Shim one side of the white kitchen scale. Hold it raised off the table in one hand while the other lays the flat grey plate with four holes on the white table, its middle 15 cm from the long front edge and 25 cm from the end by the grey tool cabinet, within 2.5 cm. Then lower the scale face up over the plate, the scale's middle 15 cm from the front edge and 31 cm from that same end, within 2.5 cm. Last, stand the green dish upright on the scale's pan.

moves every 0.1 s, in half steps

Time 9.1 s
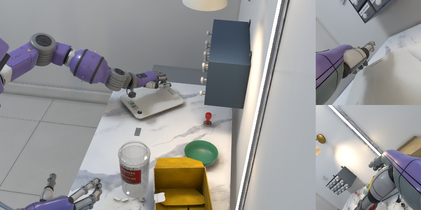C537 R452684419526511596596489475096t515488623i521606624m504606625r487607622e372743370 L502742593536589527428545447000t564405579i523420605m504416611r487422606e397682572

L571500507502516498500
L544500506502510498500
L521500504
L507500503500502500500
hold
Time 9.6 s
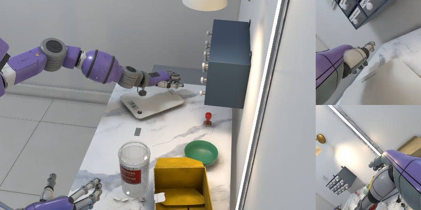C537 R452684419526511596596489475096t515488623i521606624m504606625r487607622e372743370 L513742594539589524424545453000t564405579i523420605m504416611r487422606e405683567

hold
L500500500
hold
Rt500505501i500495501m500494500r500495500 L505504505500498500500
Rt500511501i500489501m500489500r500489500 L515512515500492500500e528500478
Rt500511501i500488501m500488500r500488500 L520520519500490500500e537506471
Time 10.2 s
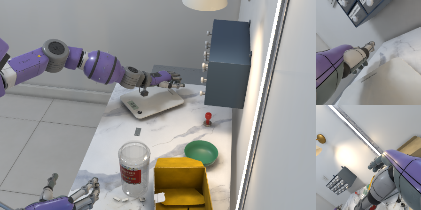C537 R452684419526511596596489475087t515496624i521597626m504598625r488599622e372743370 L515744596538589525426545451000t564405579i523420605m504416611r487422606e408684565

Rt500512500i500488500m500488500r500488500 L516526511e530518476
Rt500512500i500489500m500488500r500488500 L505532505
Rt500512500i500489500m500488500r500488500 L500532502
Rt500513500i500489500m500488500r500488500 L496524499
Rt500506500i500494500m500493500r500493500 L488512492
